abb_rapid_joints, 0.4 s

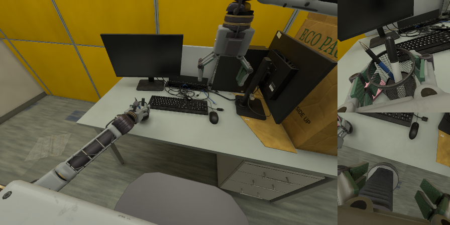R joints 124 30 -97 95 -60 97 -115, 505 -58 1141, 0 0 -100, 0 -100 0, 112. L joints -3 42 -13 122 -3 -49 48, 622 316 835, 92 6 -39, 6 -100 1, 78. Torso joints 257. Camera 106 20 1347, 70 17 -69, 23 -97 0
T_ROB_R: MoveAbsJ [123.9,30.0,-97.3,95.0,-60.1,97.4,-114.8], vmax, fine, tool0;
T_ROB_R: g_MoveTo 111.9;
T_ROB_L: MoveAbsJ [-3.4,42.2,-13.3,122.2,-3.3,-48.6,48.0], vmax, fine, tool0;
T_ROB_L: g_MoveTo 77.5;
Set_torso [256.9];

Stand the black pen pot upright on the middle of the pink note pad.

T_ROB_R: MoveAbsJ [123.8,30.1,-97.3,95.2,-60.2,97.3,-114.8], vmax, fine, tool0;
T_ROB_L: MoveAbsJ [-4.1,45.5,-9.7,118.8,-0.5,-46.2,49.2], vmax, fine, tool0;
T_ROB_L: g_MoveTo 72.9;
Set_torso [258.3];
